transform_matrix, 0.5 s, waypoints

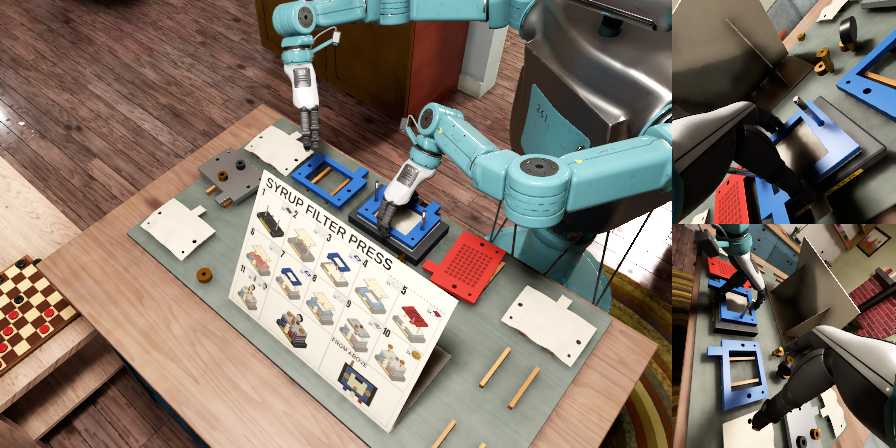R 618 -229 166, 0 0 -100, 30 95 0, 96, tips 15 -12 123, 21 106 124, 4 106 125. L 508 -4 60, -3 1 -100, -89 -45 2, 95, tips 16 11 124, 21 -99 124, 4 -100 125. Base. Camera 885 659 1012, -20 -58 -79, -93 37 -3
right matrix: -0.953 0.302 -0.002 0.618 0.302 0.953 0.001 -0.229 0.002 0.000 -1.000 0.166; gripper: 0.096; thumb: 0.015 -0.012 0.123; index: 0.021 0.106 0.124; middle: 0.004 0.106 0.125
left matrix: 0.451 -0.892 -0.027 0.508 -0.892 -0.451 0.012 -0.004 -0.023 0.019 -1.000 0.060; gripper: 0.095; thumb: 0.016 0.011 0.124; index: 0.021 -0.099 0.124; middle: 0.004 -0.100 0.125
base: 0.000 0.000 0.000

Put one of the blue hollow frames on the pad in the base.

left matrix: 0.451 -0.892 -0.027 0.508 -0.892 -0.451 0.011 -0.004 -0.022 0.019 -1.000 0.060; gripper: 0.096; thumb: 0.016 0.021 0.119; index: 0.021 -0.111 0.121; middle: 0.004 -0.110 0.123
